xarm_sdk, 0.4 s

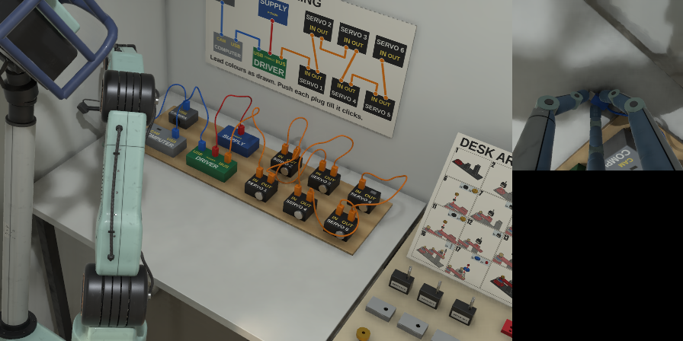R 386 363 19, -13 -2 -99, 98 12 -13, 18, tips 0 -23 146, 13 4 148, -14 4 148. Base. Camera -636 -673 1152, 66 40 -64, 56 -83 5
arm.set_servo_cartesian([385.8, 363.0, 18.8, -172.5, 0.1, 96.9])
arm.set_gripper_position(107)
arm.move_thumb(0.0, -22.8, 146.4)
arm.move_index(13.4, 4.0, 147.8)
arm.move_middle(-13.6, 3.8, 147.6)
base.move(0.0, 0.0, 0.0)

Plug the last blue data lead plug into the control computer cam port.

arm.set_servo_cartesian([344.7, 348.6, 18.6, -172.7, 0.1, 82.9])
arm.set_gripper_position(18)
arm.move_thumb(0.0, -23.4, 146.6)
arm.move_index(1.4, 1.7, 142.4)
arm.move_middle(-0.7, 2.3, 142.4)
base.move(0.1, 0.0, 0.0)
